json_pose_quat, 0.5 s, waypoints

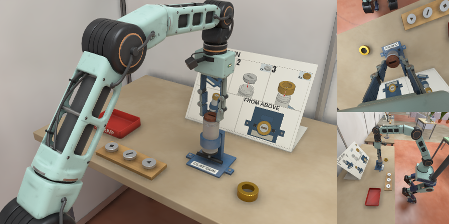R 595 90 195, -1 0 -100, -15 99 0, 44. Base. Camera -74 -488 672, 58 66 -48, 75 -66 -2
{"arm": {"position": [0.595, 0.090, 0.195], "rotation": [0.005, 0.075, -0.997, 0.001], "gripper": 0.044}, "base": [0.000, 0.000, 0.000]}

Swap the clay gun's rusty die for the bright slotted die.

{"arm": {"position": [0.585, 0.133, 0.227], "rotation": [0.004, 0.075, -0.997, 0.001], "gripper": 0.034}}
